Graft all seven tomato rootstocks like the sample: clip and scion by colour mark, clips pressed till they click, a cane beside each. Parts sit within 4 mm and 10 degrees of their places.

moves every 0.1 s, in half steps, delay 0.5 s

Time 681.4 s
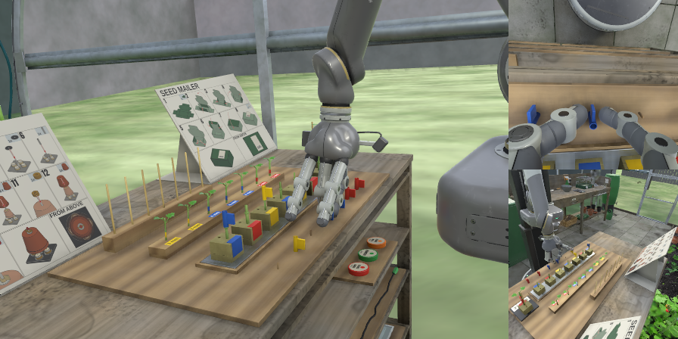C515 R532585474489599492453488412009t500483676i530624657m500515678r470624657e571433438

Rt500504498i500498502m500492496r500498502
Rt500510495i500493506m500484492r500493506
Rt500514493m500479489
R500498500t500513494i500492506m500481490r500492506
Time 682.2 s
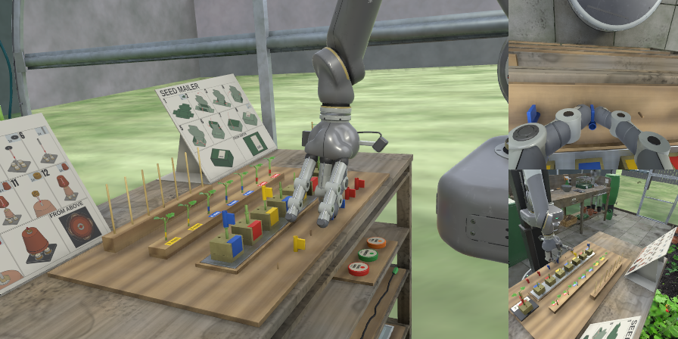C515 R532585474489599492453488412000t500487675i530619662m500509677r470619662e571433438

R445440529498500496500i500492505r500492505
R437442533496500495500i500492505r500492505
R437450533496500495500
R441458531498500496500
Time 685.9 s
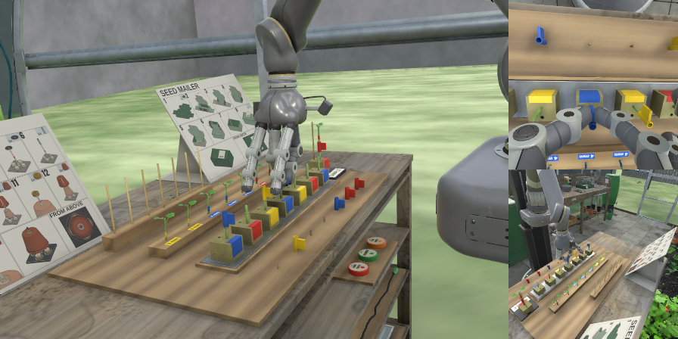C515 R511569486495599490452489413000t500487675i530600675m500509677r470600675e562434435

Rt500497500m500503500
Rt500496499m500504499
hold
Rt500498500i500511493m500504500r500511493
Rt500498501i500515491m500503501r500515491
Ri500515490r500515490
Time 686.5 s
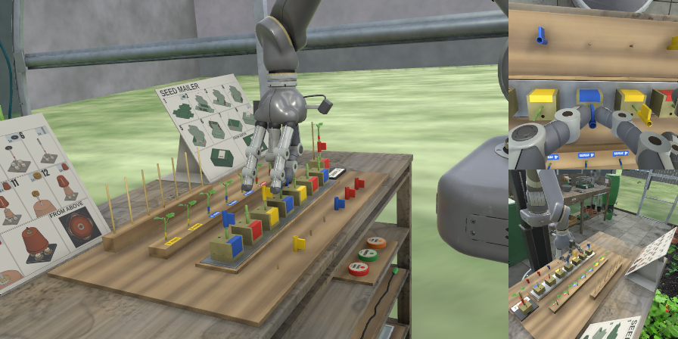C515 R511568486495599491452489413004t500484675i530600675m500512678r470600675e562434435

R501498498i500513490m500502501r500513490
R501482498i500506495r500506495
R506466502m500501500
R534468506
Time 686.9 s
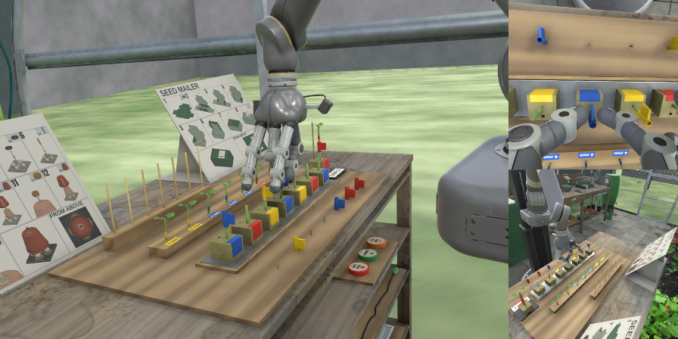C515 R511568486495599490452489413012t500481675i530612668m500516678r470612668e562434435

R566484512501500503500i500505496r500505496
R587510514501500506500i500505496r500505496
R591534515501500506500i500505496r500505496
R584550515i500505495r500505495
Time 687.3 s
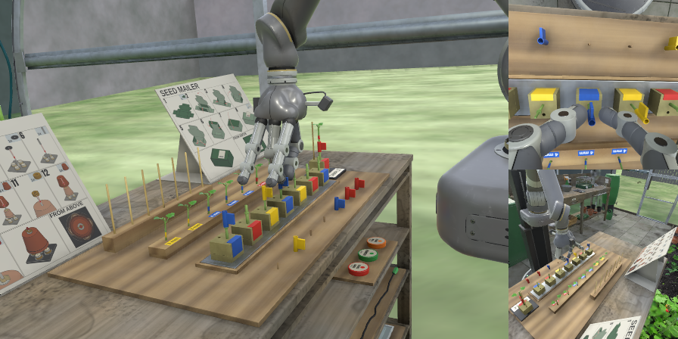C515 R513564486495599491452489413014t500481676i530617664m500517678r470617664e563433433

R575554514501498503500
R552548508i500504496r500504496
R527538503
R509522501
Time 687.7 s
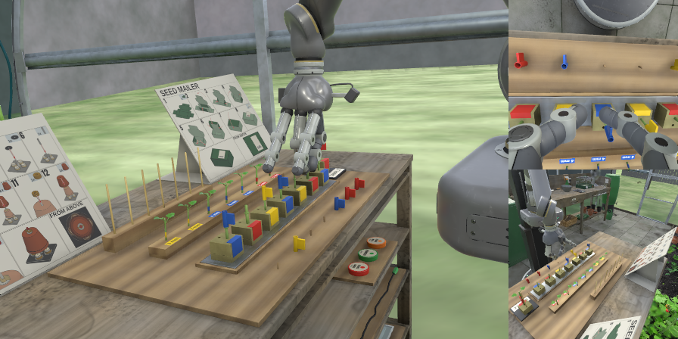C515 R529566488492599491452488413014t500481676i530621660m500517678r470621660e572430433

hold
Ri500505496
Rr500505496
R498502499502500501500i500503497
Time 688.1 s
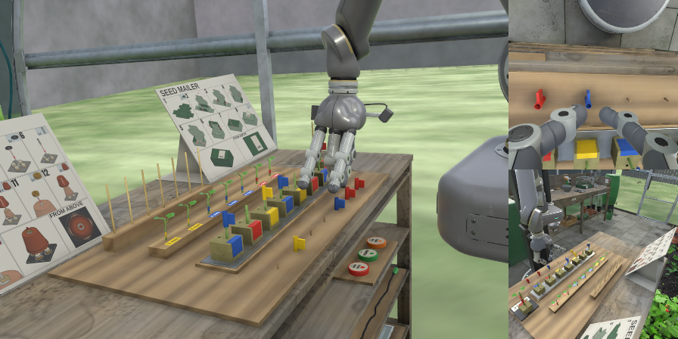C515 R541577490490599491453488412014t500481676i530621660m500517678r470621660e575432439

R500512500r500503497
R500524500501500503500
R500530500
R500528500
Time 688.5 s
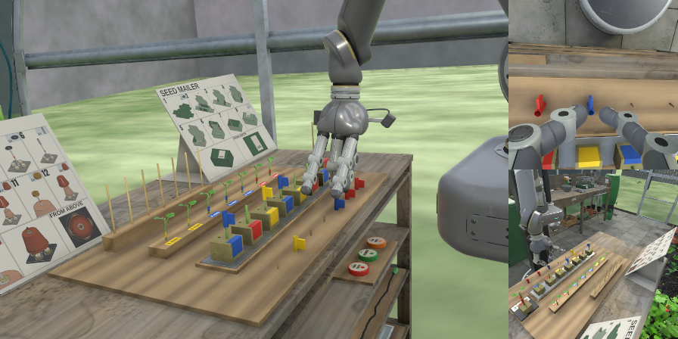C515 R541578490490599492453488412014t500481676i530625657m500517678r470623658e575433439

R501518498
R500510500
R500506500
hold
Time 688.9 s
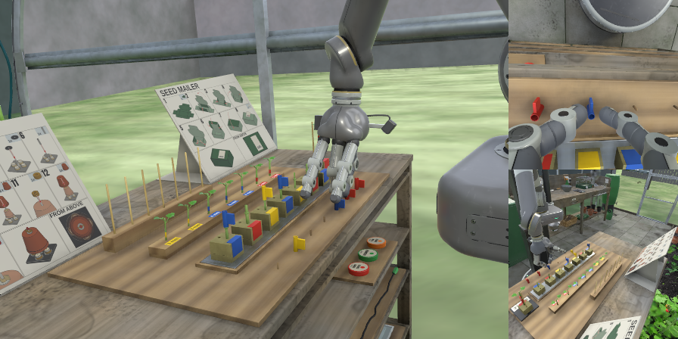C515 R541583490489599492453488412014t500481676i530625657m500517678r470625657e575435442

hold
hold
Rt500505500m500495500
hold
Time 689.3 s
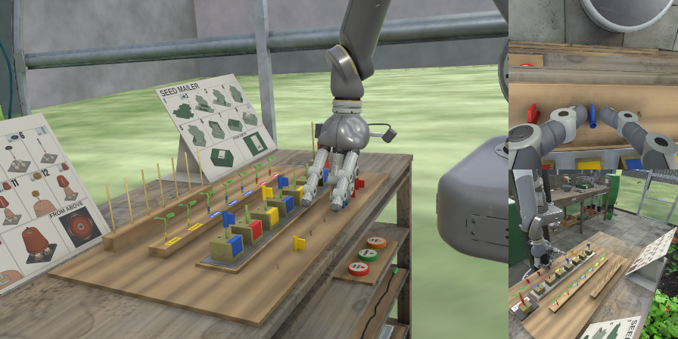C515 R541585490489599492453488412014t500481676i530625657m500517678r470625657e574436444

Rm500495500
Rt500505500m500495500
Rt500505500m500495500
Rm500495500
Rt500502499i500499501m500495498r500499501
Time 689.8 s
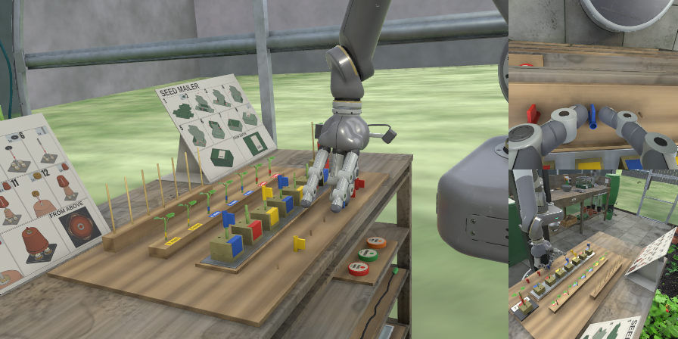C515 R541585490489599492453488412006t500484676i530625657m500514678r470625657e574436444

Rt500507496i500494506m500487493r500494506
Rt500512494i500493506m500479489r500493506
Rt500513493i500493506r500493506
Rt500514494i500492506m500479490r500492506
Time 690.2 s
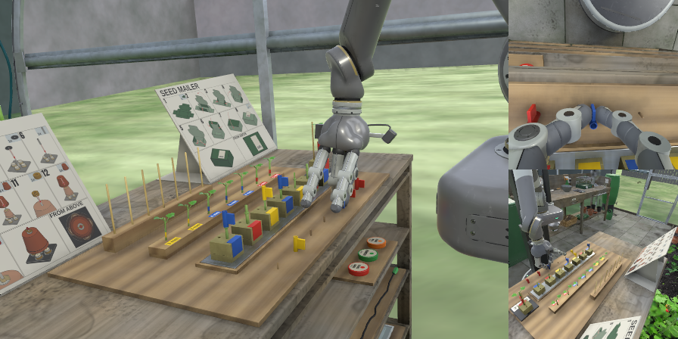C515 R541585490489599492453488412001t500487676i530625657m500511679r470625657e574436444

Rt500513494i500492506r500492506
Ri500492506r500492506
Ri500492505r500492505
R500492500i500492505r500492505
